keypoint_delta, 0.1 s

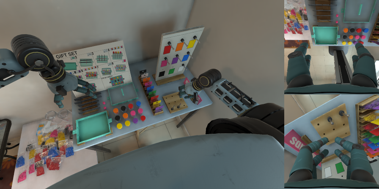R 256 608 353, -17 97 20, -98 -18 6, 15, tips 18 -16 131, 19 16 131, -19 16 131, -19 -16 131. L -264 411 225, 0 100 0, 95 0 32, 112, tips 19 66 131, 19 -66 131, -19 -66 131, -19 66 131. Base. Camera 723, 0 87 50, 100 0 0

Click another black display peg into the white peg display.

R474512495539503454530513464i500500499m500500500r500500500 L500500500500500500500500500 B500500500
